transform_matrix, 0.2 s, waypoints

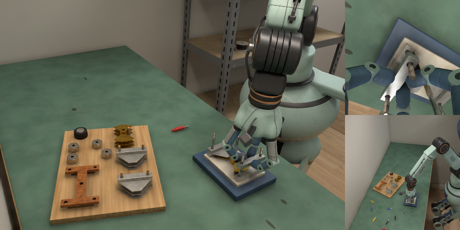R 394 179 61, 0 -4 -100, -19 -98 4, 14, tips 0 -19 132, 10 7 131, -11 7 131. Base. Camera 890 457 497, -59 -62 -52, -74 67 3
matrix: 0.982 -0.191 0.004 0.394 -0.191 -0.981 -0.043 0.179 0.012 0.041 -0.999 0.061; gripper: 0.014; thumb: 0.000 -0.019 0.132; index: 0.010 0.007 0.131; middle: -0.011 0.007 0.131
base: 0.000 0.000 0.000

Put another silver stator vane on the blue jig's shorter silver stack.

matrix: 0.982 -0.191 0.004 0.394 -0.190 -0.981 -0.043 0.179 0.012 0.041 -0.999 0.055; gripper: 0.000; thumb: 0.000 -0.015 0.130; index: 0.010 0.002 0.130; middle: -0.012 0.004 0.131
